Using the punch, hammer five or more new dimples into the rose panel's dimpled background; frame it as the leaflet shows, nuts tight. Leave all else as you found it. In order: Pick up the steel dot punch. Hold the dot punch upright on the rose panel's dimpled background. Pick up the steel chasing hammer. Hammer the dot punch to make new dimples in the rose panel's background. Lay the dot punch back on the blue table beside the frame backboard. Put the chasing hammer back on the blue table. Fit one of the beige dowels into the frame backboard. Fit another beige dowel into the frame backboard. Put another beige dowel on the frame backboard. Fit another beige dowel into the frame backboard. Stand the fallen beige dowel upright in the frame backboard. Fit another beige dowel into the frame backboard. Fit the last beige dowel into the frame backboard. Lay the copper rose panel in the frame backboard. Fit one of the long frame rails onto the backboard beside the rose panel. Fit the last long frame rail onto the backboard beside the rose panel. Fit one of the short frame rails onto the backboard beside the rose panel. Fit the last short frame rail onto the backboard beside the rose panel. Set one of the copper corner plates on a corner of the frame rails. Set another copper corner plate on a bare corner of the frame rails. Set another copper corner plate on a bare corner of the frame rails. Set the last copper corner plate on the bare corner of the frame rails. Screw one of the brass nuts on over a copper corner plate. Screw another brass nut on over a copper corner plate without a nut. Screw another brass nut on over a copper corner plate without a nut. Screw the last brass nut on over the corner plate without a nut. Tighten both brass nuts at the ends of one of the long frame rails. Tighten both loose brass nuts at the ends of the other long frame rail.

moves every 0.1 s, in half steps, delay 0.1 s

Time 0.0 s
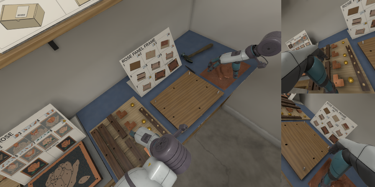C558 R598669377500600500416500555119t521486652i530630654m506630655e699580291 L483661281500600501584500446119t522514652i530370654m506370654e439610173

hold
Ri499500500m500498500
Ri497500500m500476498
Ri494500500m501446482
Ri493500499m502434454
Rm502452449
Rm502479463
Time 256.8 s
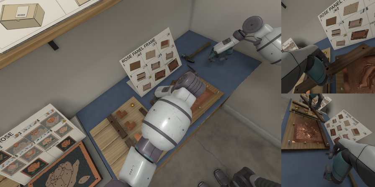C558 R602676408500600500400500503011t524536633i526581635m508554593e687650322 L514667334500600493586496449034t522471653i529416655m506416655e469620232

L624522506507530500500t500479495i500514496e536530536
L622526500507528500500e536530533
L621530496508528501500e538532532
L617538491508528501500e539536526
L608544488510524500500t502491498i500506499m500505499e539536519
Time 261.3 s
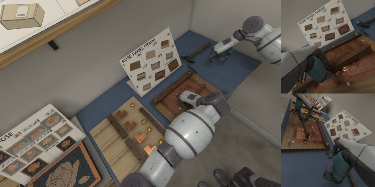C558 R602676408500600500400500503011t524536633i526581635m508554593e687650321 L540686337501600507571504430011t521458653i530427654m506426654e477630232

Lt503477492
Lm501508497
hold
hold
L500492500
L500480500
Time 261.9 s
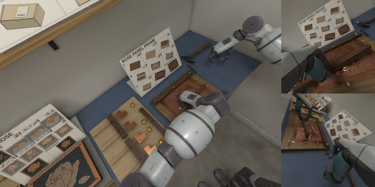C558 R602676408500600500400500503011t524536633i526581635m508554593e687650321 L540685337501600507571504430010t521458653i530427655m506426654e477630232

L494456499498500504500
L482440496494502509500e483468515
L456444490495518506500e455448483
L428460483497532502500e432436438
L407478474498538501500e427432407
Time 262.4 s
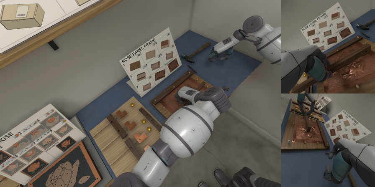C558 R602677409500600500400500503011t524536633i526581635m508554593e687650321 L532673335497600504562505422010t522458653i530427655m506427654e468620228

L398484473500540500500e432428394
L396490472500540497500e441426389
L397494471500540497500e450426391
L398492468502542499500e460426395
L400494464500542500500e469428404
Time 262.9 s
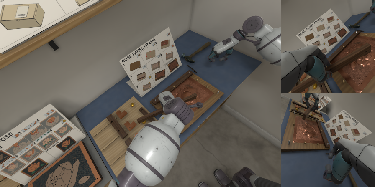C558 R602676408500600500400500503011t524536633i526581635m508554593e687650321 L505671327498600505528505404010t522458653i530427655m506427654e454601201

L399496460499542498500e476430413
L400500459500542497500e483434423
L403500459500540497500
L408498458502540499500
L418500459502536499500e493450460
